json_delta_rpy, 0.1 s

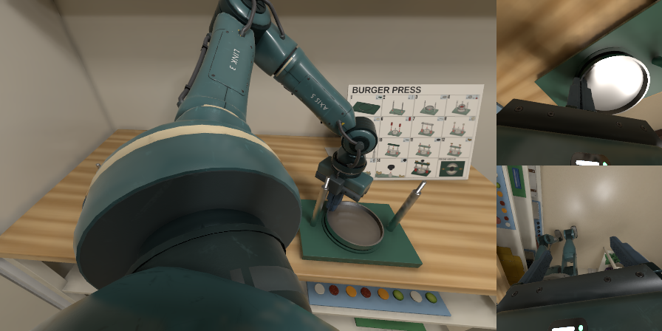R 307 -281 263, 0 0 -100, 0 -100 0, 110. L 373 357 55, 0 -1 -100, 40 -92 1, 1. Base. Head 72 39. Camera 55 81 482, 23 74 -64, 95 -30 0

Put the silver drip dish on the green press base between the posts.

{"left": {"position": {"x": 0.2, "y": 0.6, "z": -1.0}, "rotation": {"roll": -0.2, "pitch": -0.1, "yaw": 0.0}, "grip": 0.00}}
